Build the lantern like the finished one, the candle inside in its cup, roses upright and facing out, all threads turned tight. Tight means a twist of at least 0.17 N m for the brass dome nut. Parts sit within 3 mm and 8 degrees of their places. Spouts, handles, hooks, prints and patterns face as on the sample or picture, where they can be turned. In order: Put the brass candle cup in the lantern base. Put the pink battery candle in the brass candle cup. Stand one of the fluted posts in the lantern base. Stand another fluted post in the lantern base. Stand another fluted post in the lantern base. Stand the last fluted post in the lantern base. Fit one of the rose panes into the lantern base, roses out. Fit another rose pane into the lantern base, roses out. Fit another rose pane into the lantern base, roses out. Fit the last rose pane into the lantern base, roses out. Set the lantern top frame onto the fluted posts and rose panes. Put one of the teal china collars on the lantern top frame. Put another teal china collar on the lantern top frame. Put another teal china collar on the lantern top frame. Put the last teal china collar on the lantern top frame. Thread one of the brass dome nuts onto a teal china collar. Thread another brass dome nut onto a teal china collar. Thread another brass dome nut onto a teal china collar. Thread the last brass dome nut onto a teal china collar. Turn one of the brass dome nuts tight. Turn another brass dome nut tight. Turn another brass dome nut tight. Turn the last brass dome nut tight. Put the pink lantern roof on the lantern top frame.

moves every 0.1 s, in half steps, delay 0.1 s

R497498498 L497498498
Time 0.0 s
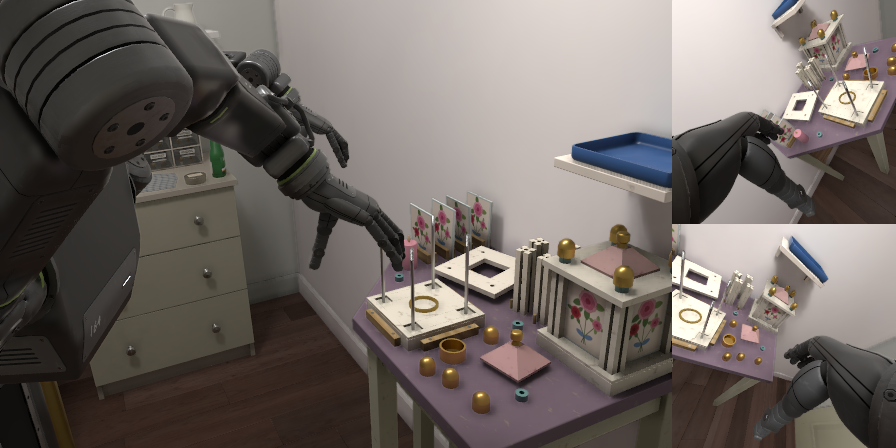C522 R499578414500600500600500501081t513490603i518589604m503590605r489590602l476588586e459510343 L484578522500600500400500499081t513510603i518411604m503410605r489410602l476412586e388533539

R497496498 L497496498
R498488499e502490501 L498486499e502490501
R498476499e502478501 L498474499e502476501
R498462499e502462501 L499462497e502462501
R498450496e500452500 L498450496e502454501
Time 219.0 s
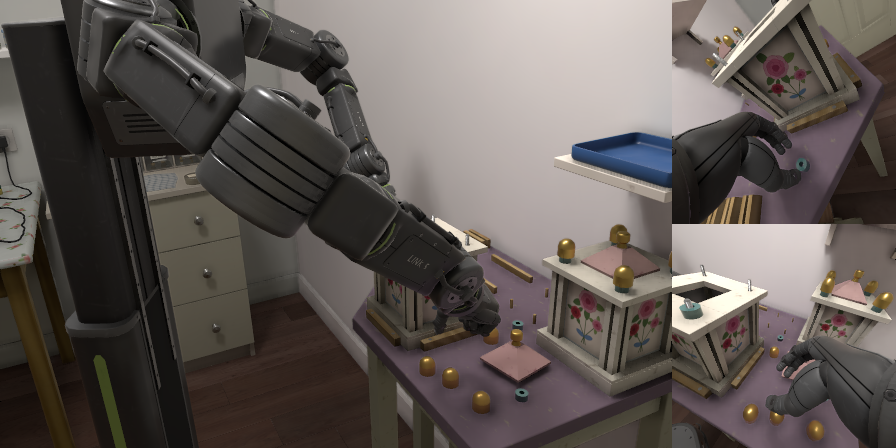C522 R533615433474587542590506543033t512517605i520562605m505562605r492534556l483533550e483531362 L521628514500600500428500570028t512481604i520441605m506440606r492466555l482467550e487536585

L498504499500500500500
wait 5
L498498499
hold
hold
hold
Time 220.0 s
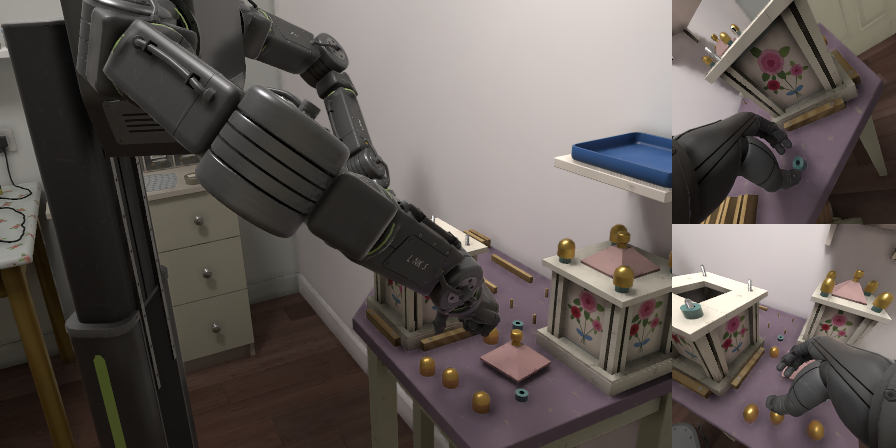C522 R533615433474587542590506543033t512517605i520562605m505562605r492534556l483533550e483531362 L521629513500600500428500570028t512481604i520441605m506440606r492466555l482467550e487537585

L498512499
L498524499
L498532499
L497530501
L497522501
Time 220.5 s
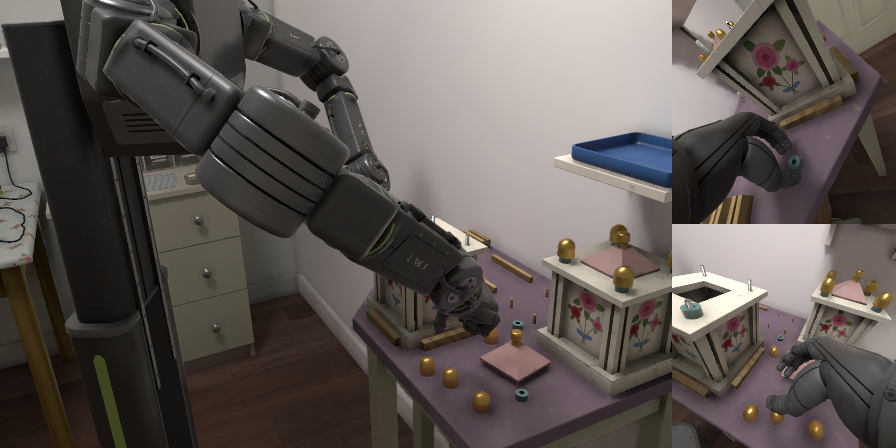C522 R533615433474587542590506543033t512517605i520562605m505562605r492534556l483533550e483531362 L521633513500600500428500570028t512481604i520441605m506440606r492466555l482467550e487539584

hold
hold
Lt500497500i500503500m500503500
Lt500492500i500508500m500509500
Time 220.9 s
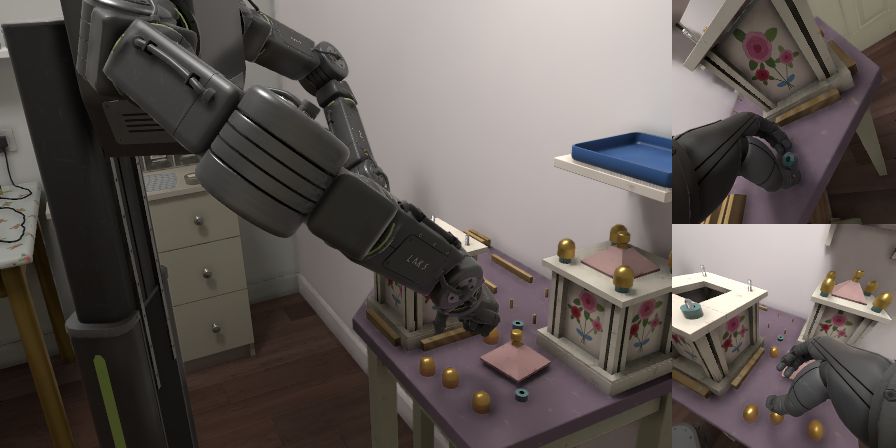C522 R533615433474587542590506543033t512517605i520562605m505562605r492534556l483533550e483531362 L521635513500600500428500570028t512481604i520441605m506441605r492466555l482467550e487541583

Lt500494500i500505500m500505500
Lt501493499m500503499r500500499
Lt501488497i499504499m499504498r500500497l501500498
Lt502486496i499505498m499505498
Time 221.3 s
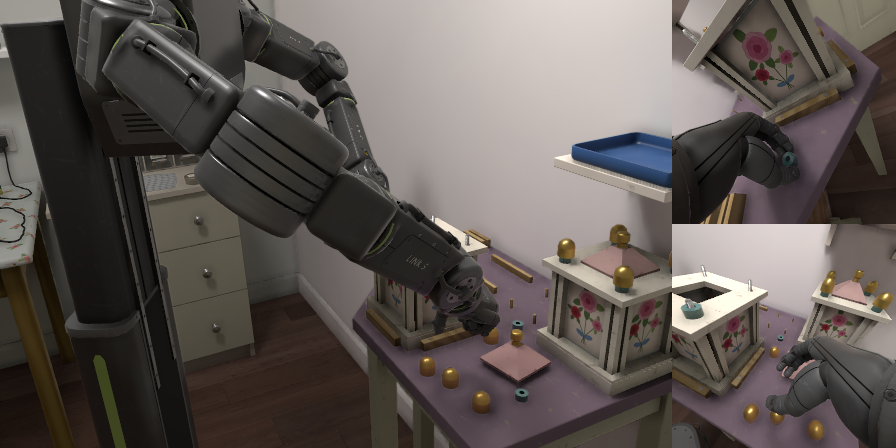C522 R533615433474587542590506543033t512517605i520562605m505562605r492534556l483533550e483531362 L521635513500600500428500570018t512477605i520446605m506447605r492466555l482467550e487541583

L498500499
Lt501492498i500505499m500505499r500500498l501500498
L497496501t500492498r500500498
L497484501m500505498r500500498l500500498
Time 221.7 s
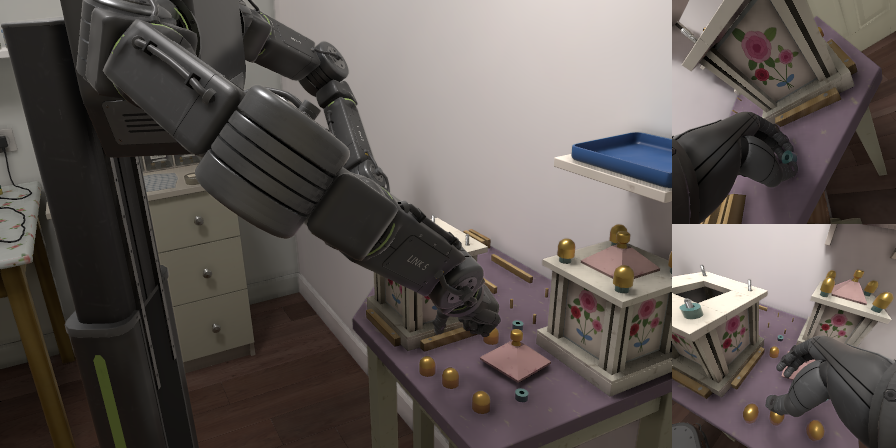C522 R533615433474587542590506543033t512517605i520562605m505562605r492534556l483533550e483531362 L521635513500600500428500570011t513472603i520447605m505448605r492466552l483467548e487542583

L498466499t500490498m500505498r500500498l500500498
L500434500
L498404499t501489497i499505498m500505498r500500498l500500498
L501380496e503420528
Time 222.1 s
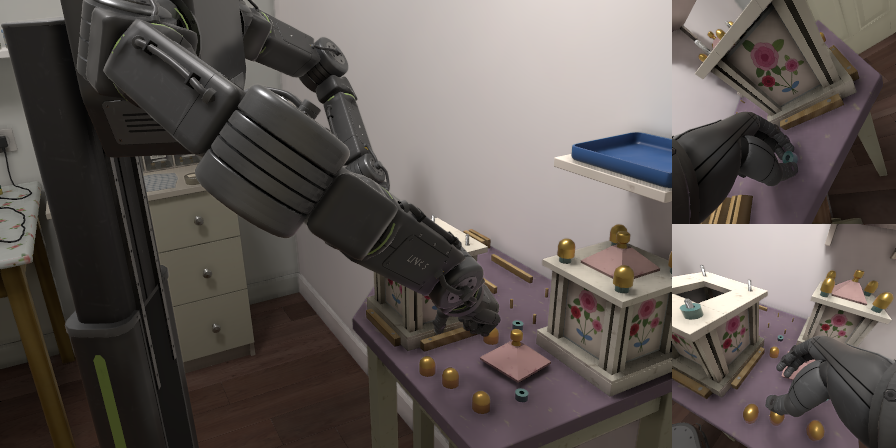C522 R533615433474587542590506543033t512517605i520562605m505562605r492534556l482533550e483531362 L521631513500600500428500570011t513472604i520448605m505449605r492466550l482467545e487538584

L501368491
L508364481r500499499l500499499
L515366467502498501500
L524374449502496501500
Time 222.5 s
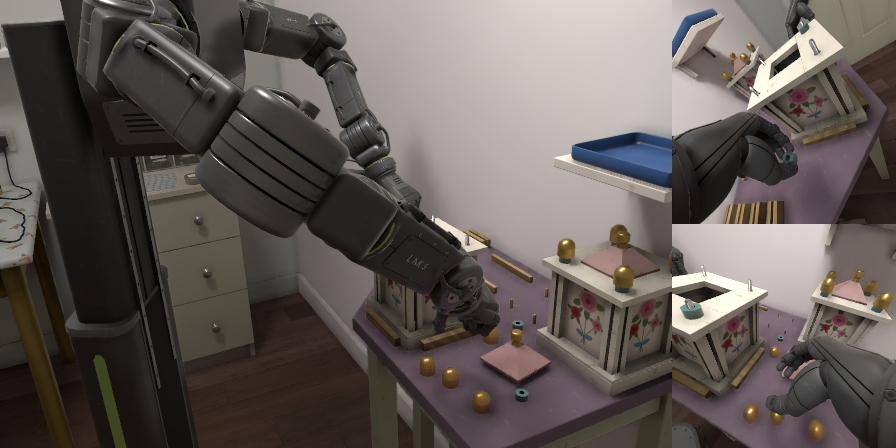C522 R533615433474587542590506543033t512517605i520562605m505562605r492534556l483533550e483531362 L522610512500600500428500569011t513472604i520448605m505449605r492466548l482467544e486525589

L533386431500494500500
L543402416500494500500r500499499l500499500e572458445
L550420401500492500500e586462427
L558442390500492500500t500491497i499505499e594474404
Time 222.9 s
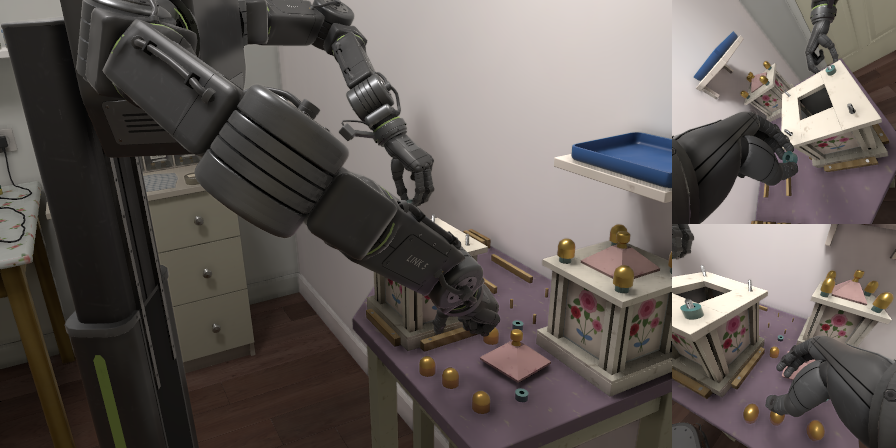C522 R533615433474587542590506543033t512517605i520562605m505562605r492534556l483533550e483531362 L527592504500600500426500568011t513472604i520448605m505449605r492465548l482466543e493517585

L559464381500490500500t500493498i499504500m500504499e591490394
L561490377498490499500i499504499e584504383
L558510383498490499500t501492497
L549528403498492499500t501491497i499505498m500505498
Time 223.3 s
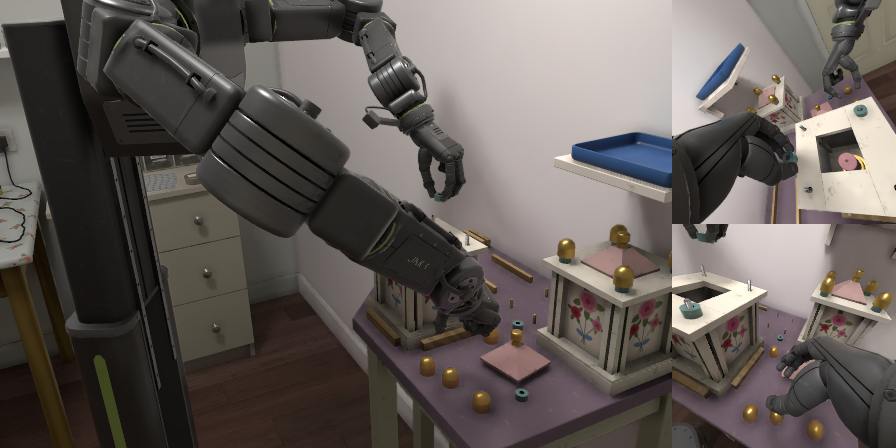C522 R533615433474587542590506543033t512517605i520562605m505562605r492534556l483533550e483530362 L538583483499600501423499563011t513472604i520448606m505448605r492464547l482465543e509514568

L534538429498494499500t501489496m500506497
L519538460
L508532484
L501520498i499506498
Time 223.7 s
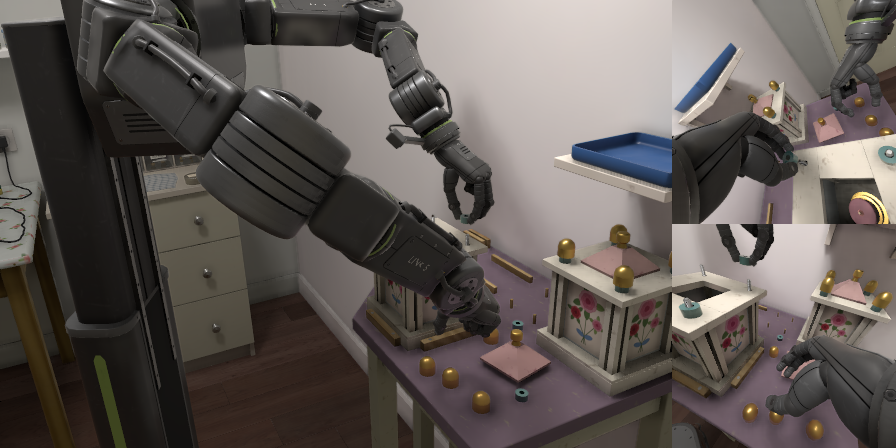C522 R533615433474587542590506543033t512517605i520562605m505562605r492534556l483533550e483530362 L545588469499600501420499560011t513472604i519448605m506449605r492464547l482465543e516518554

Lt500493498i500504499m499503499
hold
hold
hold
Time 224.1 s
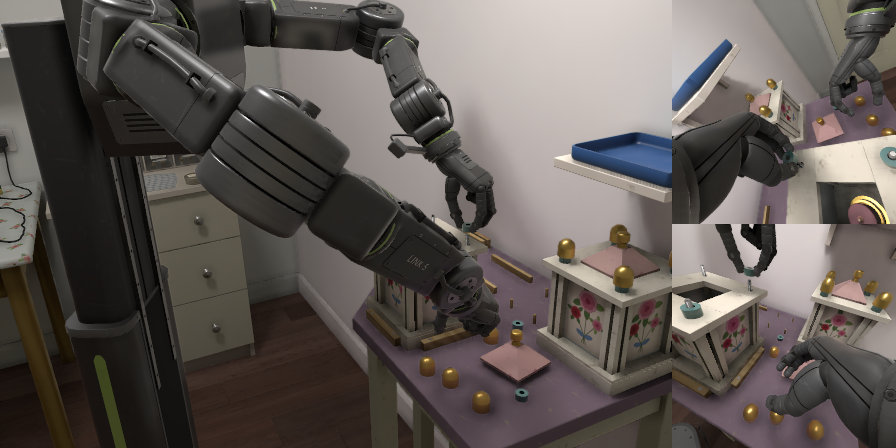C522 R533615433474587542590506543033t512517605i520562605m505562605r492534556l483533550e483530362 L545591469500600500420500560011t513472604i520448605m505449605r492464547l482465543e516520553

hold
hold
hold
L498500503
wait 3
L496500502499500497500
L496504502501500496500
L495508504499500494500
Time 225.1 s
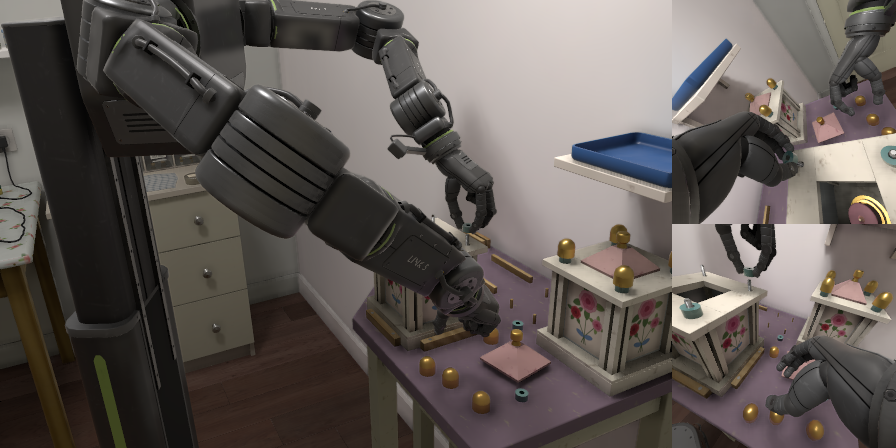C522 R533615433474587542590506543033t512517605i520562605m505562605r492534556l483533550e483530362 L545591469500600500420500560011t513472604i520448605m505449605r492464547l482465543e516521554

L496512502
L496514502499500497500
L497514501
L499514502
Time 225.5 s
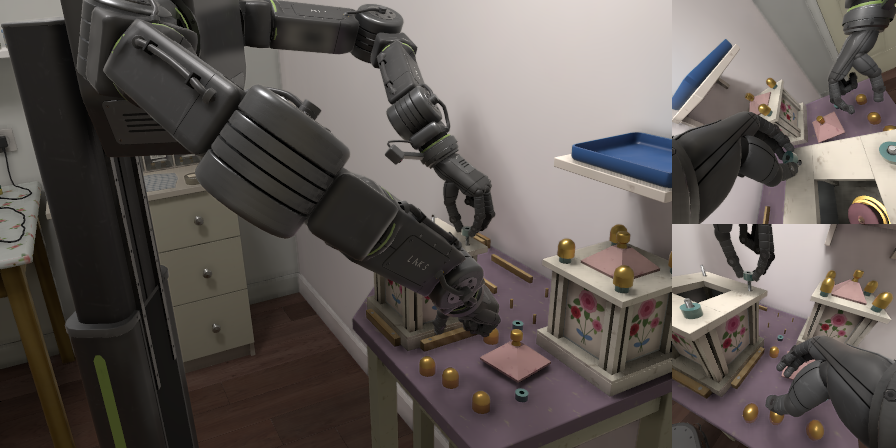C522 R533615433474587542590506543033t512517605i520562605m505562605r492534556l483533550e483530362 L545593469503600500420502560011t513472604i520448605m505449605r492464547l482465543e515523554

L499514502
L498514503
L496514502e502504494
L497512501
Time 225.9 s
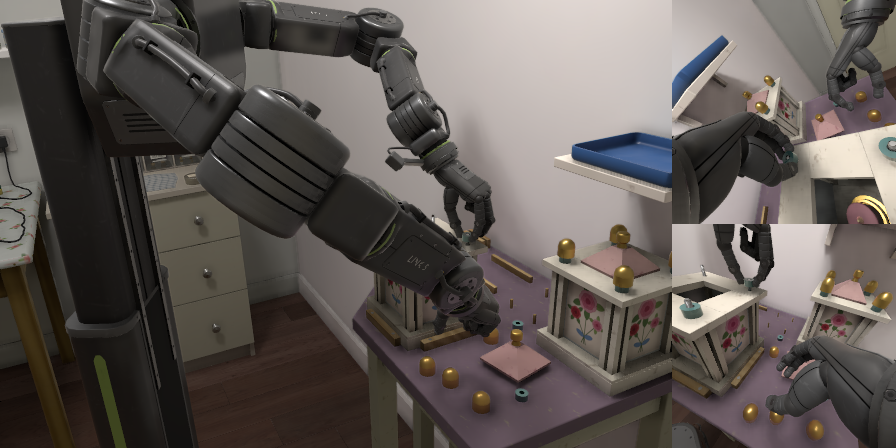C522 R533615433474587542590506543033t512517605i520562605m505562605r492534556l483533550e483530362 L545596469503600500420502560011t513472604i520448605m505449605r492464547l482465543e515524554

L497510501
L497508501
hold
L499498502t501492498i499505499m500505498
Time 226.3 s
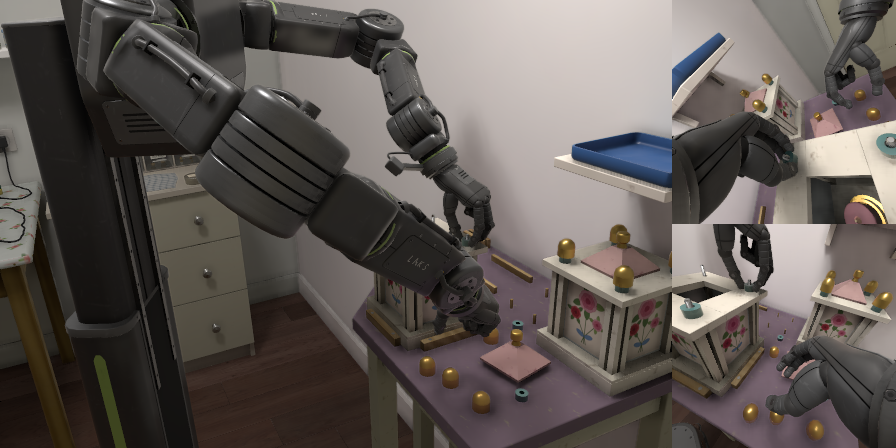C522 R533615433474587542590506543033t512517605i520562605m505562605r492534556l483533550e483530362 L545597469503600500420502560011t512472604i520448605m505449605r492464547l482465543e515525553

hold
Li499506498
hold
hold
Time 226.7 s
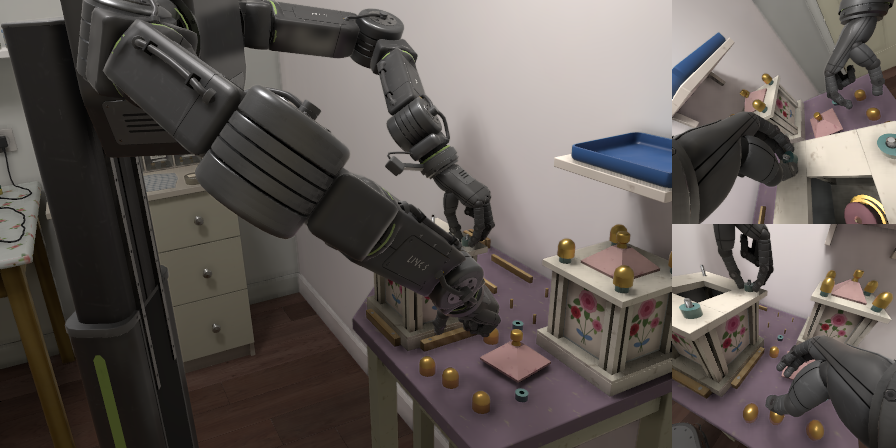C522 R533615433474587542590506543033t512517605i520562605m505562605r492534556l483533550e483531362 L545597469503600500420502560011t513472604i520448605m505449605r492464547l482465543e515525553

hold
Lt500495498i499502499m500502499
Lt500499500i500501500m500501500
Lt500501500i500499500m500499500
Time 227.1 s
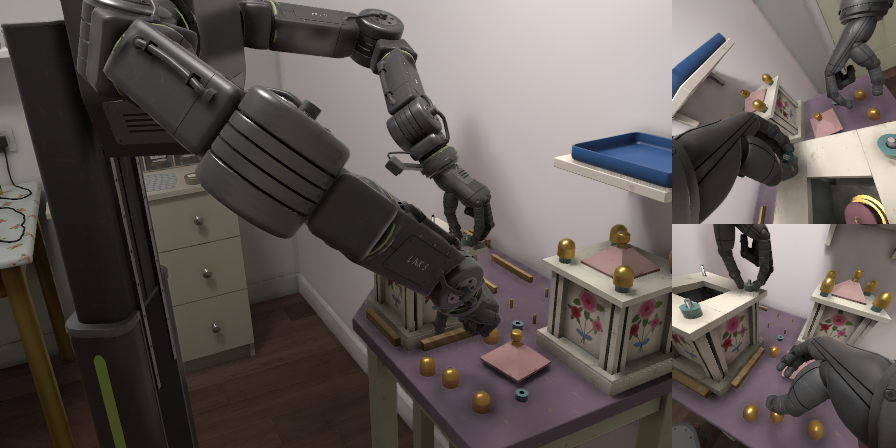C522 R533615433474587542590506543033t512517605i520562605m505562605r492534556l483533550e483530362 L545597469503600500420502560011t512473604i520448605m505449605r492464547l482465543e515525553

Lt500501500i500498500m500498500
Lt500502500i500498500m500498500
Lt500503500i500497500m500497500
Lt500506500i500496500m500495500r500501502l500501502
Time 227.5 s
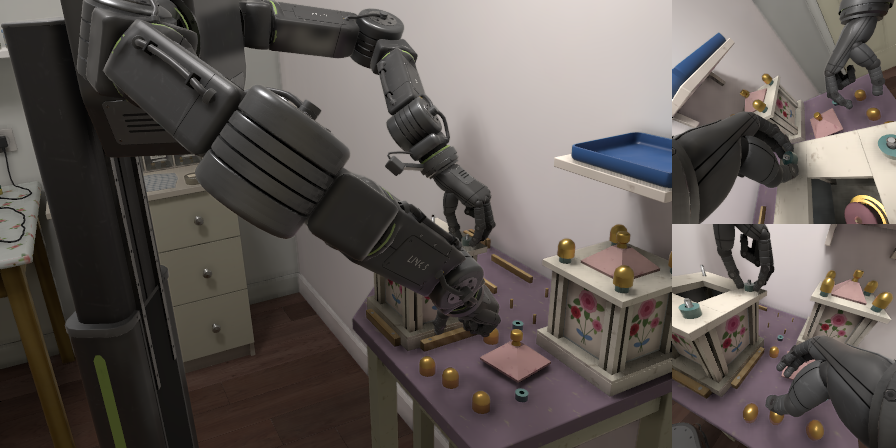C522 R533615433474587542590506543033t512517605i520562605m505562605r492534556l483533550e483530362 L545597469503600500420502560015t512474604i520446605m505447605r492464547l482465543e515525553

Lt500506500r500501503l500501503
Lt500505500
Lt501504500i500499500r500501505l501502503
R500500500498500499500t500502500i500499500 L497494501
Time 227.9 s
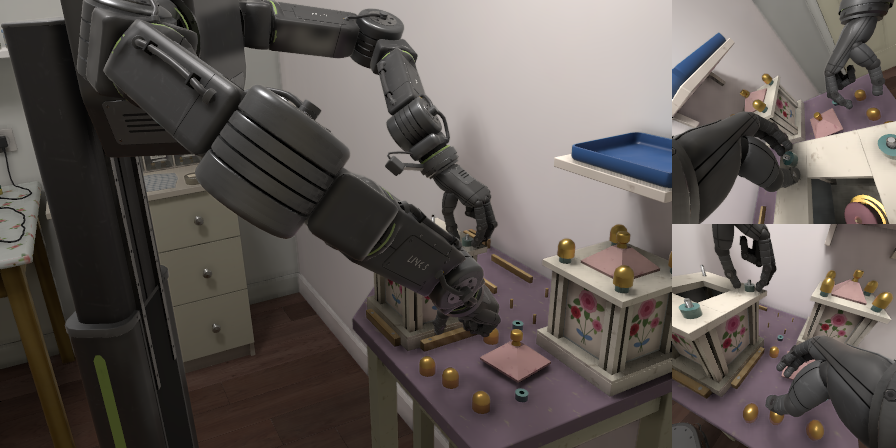C522 R533615433474587542590506543033t512517605i520562605m505562605r492534556l483533550e483530362 L545597469503600500420502560025t512480604i520443605m505442605r492465550l481466546e515525553

R505502496495502497500t501508498i500496499m500497499r500500499l500500499 L499480502r500501504l501501502
R515508491488504492500t500502500i500499500m500500501l500499500e513494509 L497462515500504500500t500499500
R527514484481508490500t501507499i500497500m500497500l500500499e514502512 L497444541500510500500t500498500l500500501
R540522479474510485500t500498501i500500501m500499501r499500500l500500501e505520511 L498442573500520500500
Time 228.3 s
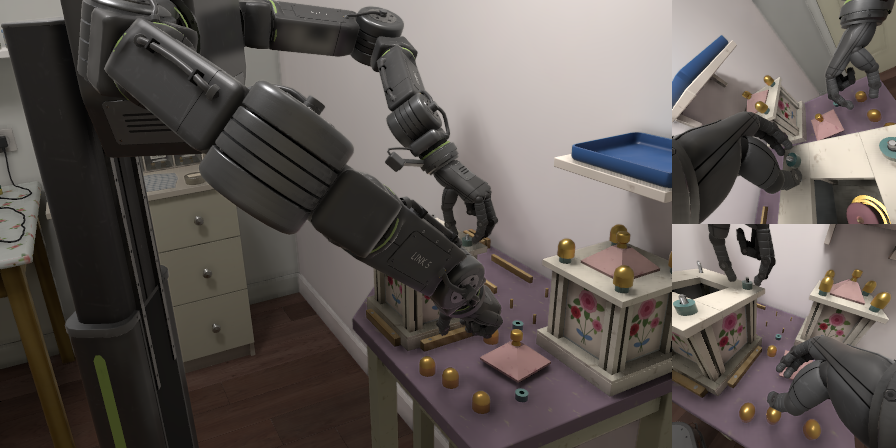C522 R535616432476588540590506542026t513521604i520559605m505560605r492534555l482533550e484530362 L545595470503600500421502561027t513482604i520442605m505442605r492467555l482468548e515523554

R549526472467512481500t500498500m500499500 L496456605501530503500l500500501
R557530468464514479500i500501500 L494472625501536503500t499499500
R561530466462514478500 L495480635501538503500l500499501
R559530465461514479500 L494484640501538503500e429448587
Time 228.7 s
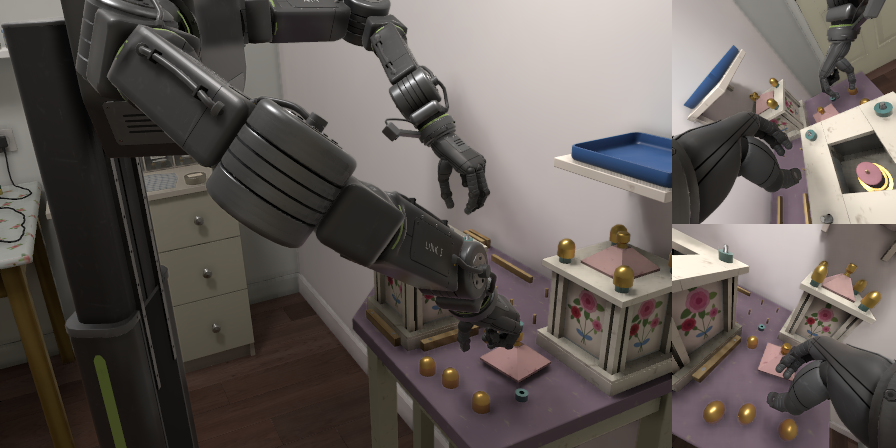C522 R542620427486596525593504536027t513520604i520559606m505559605r491534555l482533550e484534364 L545587484502600500430501572025t513480604i520442605m505442605r492467555l482468549e509514568

R556530465463514480500e511540531 L497486639501538503500e424468584
R546530473468510484500 L498486635499538502500e415500583
R532530480477508487500 L498486630499538502500e417518572
R517528489 L495488617499534502500e429522557
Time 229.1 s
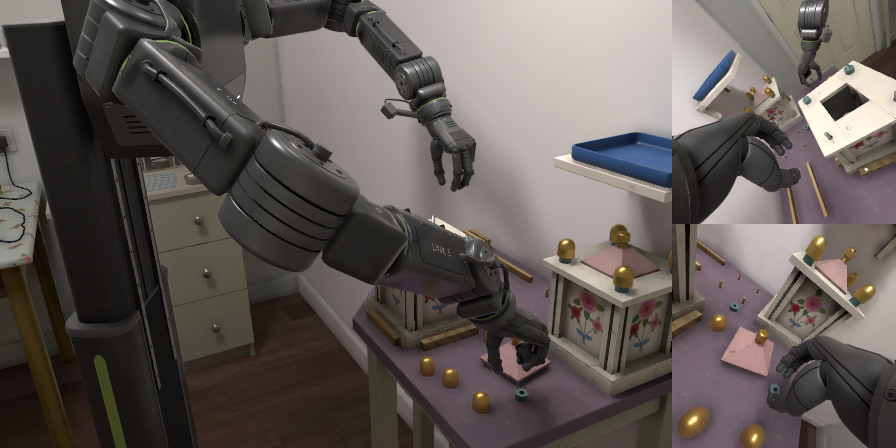C522 R552626421497600506596501529028t513519604i520560605m505559605r491534555l482533550e485541368 L545585507501600500448500585025t512480604i520442605m505442605r492467555l482467550e496508583

L494490589500528500500
L496492557500518500500
R497502498498500499500
hold
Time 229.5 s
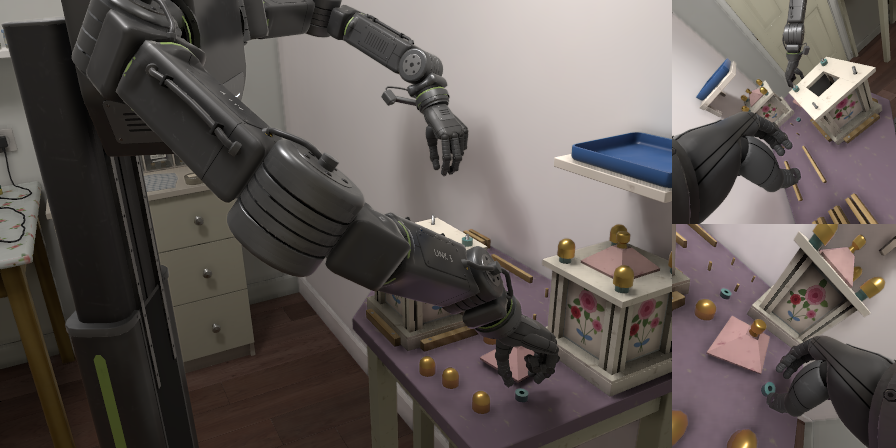C522 R555629420500600500596500527028t513519604i520560605m505559605r491534555l482533550e486544370 L544583524500600500462501593025t512480604i520442605m505442605r492467555l482467550e486511591

hold
hold
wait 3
R499500497 L497498498
hold
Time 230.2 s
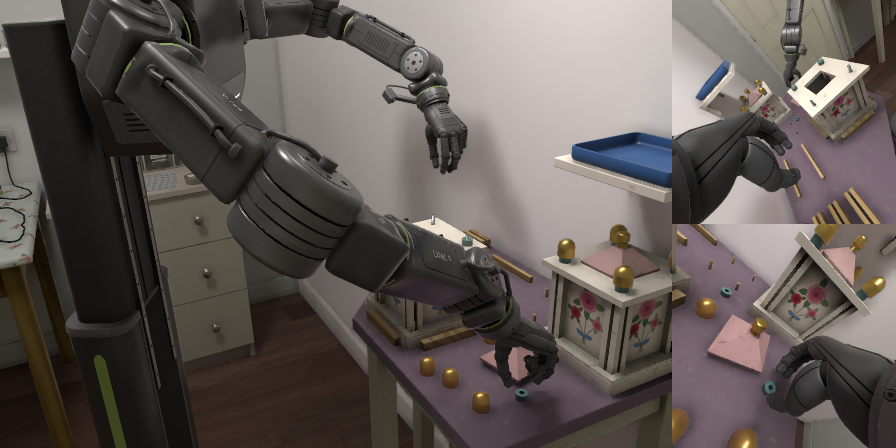C522 R555629419500600500596500527028t513519604i520560605m505559605r491534555l482533550e485544370 L544583525500600500464500593025t512480604i520442605m505442605r492467555l482467550e485511592

L497498498
hold
hold
R497510501
R497524501
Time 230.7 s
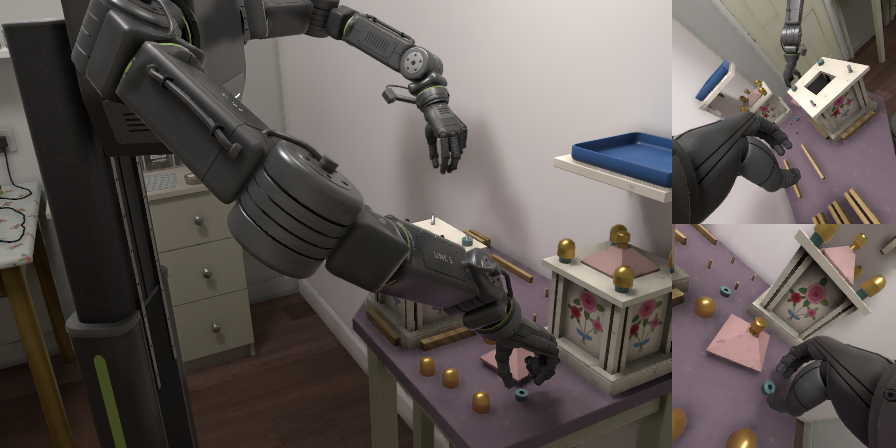C522 R555629419500600500596500527028t513519604i520560605m505559605r491534555l482533550e485544370 L544583525500600500464500593025t512480604i520442605m505442605r492467555l482467550e485511592

R497532501
R498530499
R498520499
hold
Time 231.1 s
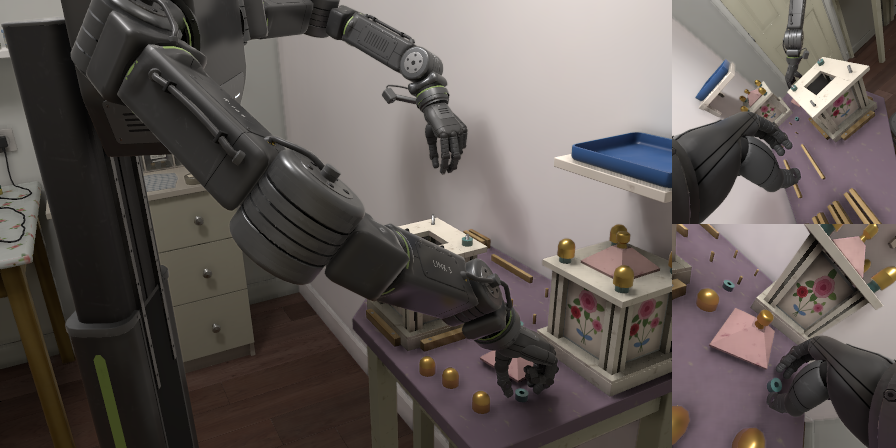C522 R555634419500600500596500527028t513519604i520560605m505559605r491534555l482533550e486547372 L544583525500600500463500593025t512480604i520442605m505442605r492467555l482467550e485511592

R498502499500500500500
Rt500502500i500497500m500497500
Rt500508500i500491500m500491500
Rt500506500i500494500m500496500
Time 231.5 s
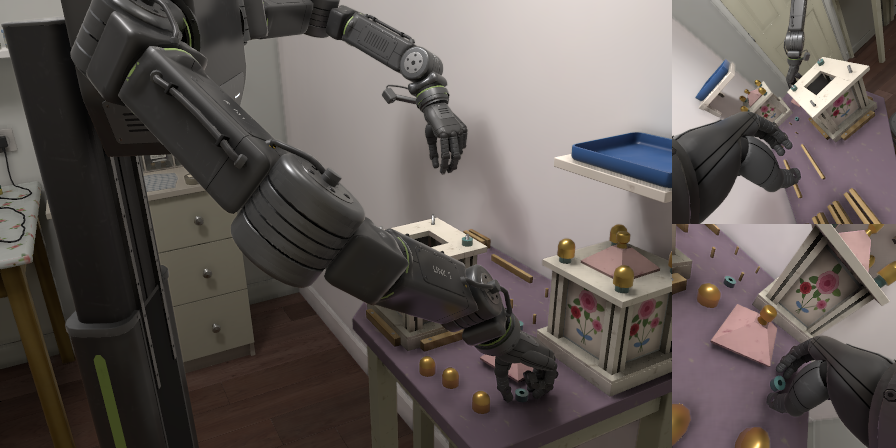C522 R555635419500600500596500527027t513520604i520559605m505559605r491534555l482533550e486548373 L544583525500600500464500593025t512480604i520442605m505442605r492467555l482467550e485511592

Rt500506499i500497499m500498499l500500499
Rt501510497i499495498m500496498r500500497l500500498
Rt501511497i499495498m500494498l501500498
R497496501i499495499l501500498
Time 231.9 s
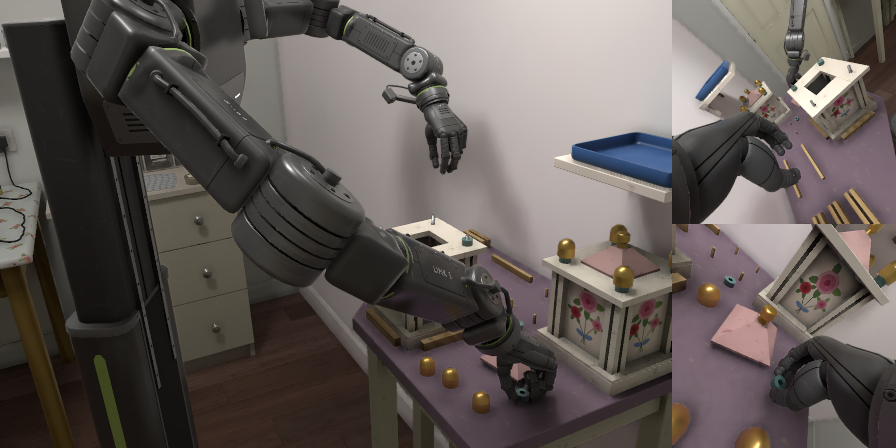C522 R555635419500600500596500527013t513528603i520553605m505553605r491534555l482533550e486548373 L544583525500600500463500593025t512480604i520442605m505442605r492467555l482467550e485511592

R497484501r500500498l501500498
R495468504500498500500r500500498
R485444519500492500500i499495499r500500498l500500498
R473422537500486500500t500509497r500500498l500500498
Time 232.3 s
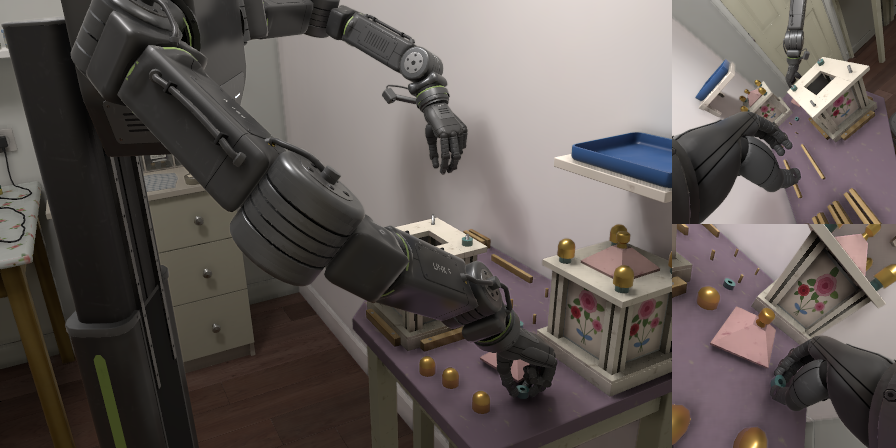C522 R555633419500600500596500527011t513529604i520552605m505552605r491534552l482533547e485546372 L544583525500600500464500593025t512480604i520442605m505442605r492467555l482467550e485511592

R459406555500480500500
R450398565500478500500m500495498r500501498l500501498e505448474
R446394572502474501500e509446479
R445394574502474501500
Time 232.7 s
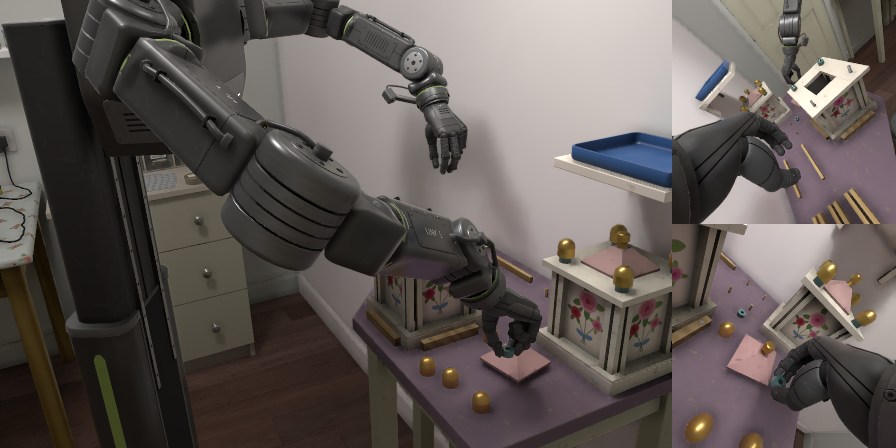C522 R550619427501600500593500536011t513529603i519552605m505552605r491534549l482533545e485540367 L544583525500600500464500593025t512480604i520442605m505442605r492467555l482467550e485511592

R444398578502474501500r500501498l500501499
R442402581499474502500
R437408585499476502500
R434414590499478502500
